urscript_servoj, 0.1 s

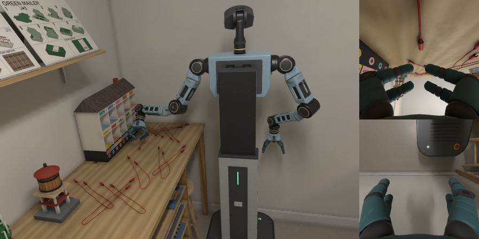R joints -6 33 -45 91 20 -64 -48, 264 -199 728, 0 0 -100, 0 100 0, 112, tips 19 -66 131, 19 66 131, -19 66 131, -19 -66 131. L joints -9 24 69 65 -26 -104 21, -29 645 906, -72 -8 -69, 12 -99 0, 17, tips 19 17 109, 19 -17 109, -19 -17 109, -19 17 109. Torso joints 860. Base. Camera -1554 -120 1681, 89 27 -36, 26 -96 -8
servoj([-0.1080, 0.5699, -0.7811, 1.5844, 0.3469, -1.1131, -0.8375]) # right
rq_move(0) # right
set_thumb([0.019, -0.066, 0.131]) # right
set_index([0.019, 0.066, 0.131]) # right
set_middle([-0.019, 0.066, 0.131]) # right
set_ring([-0.019, -0.066, 0.131]) # right
servoj([-0.1547, 0.4268, 1.2114, 1.1331, -0.4494, -1.8148, 0.3706]) # left
rq_move(215) # left
set_thumb([0.019, 0.017, 0.109]) # left
set_index([0.019, -0.017, 0.109]) # left
set_middle([-0.019, -0.017, 0.109]) # left
set_ring([-0.019, 0.017, 0.109]) # left
set_torso([0.860])
set_base([0.000, 0.000, 0.0000])

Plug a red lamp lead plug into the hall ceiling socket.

servoj([-0.1390, 0.4484, 1.2285, 1.0787, -0.4484, -1.8135, 0.3994]) # left
rq_move(214) # left
set_base([0.000, 0.000, 0.0001])
